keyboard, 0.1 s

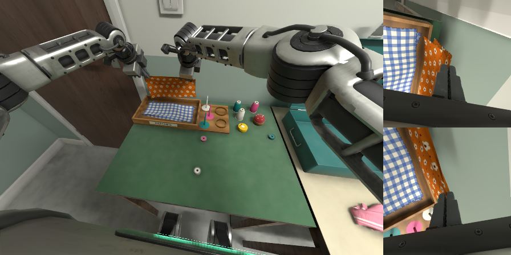R -12 289 532, -1 84 55, 17 -54 82, 2. L -207 292 562, 16 84 52, 6 -54 84, 2. Base. Head 9 50. Camera 1240, 0 76 65, 100 0 0

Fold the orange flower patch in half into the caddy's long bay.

R> f14 L> f14 s1 z2
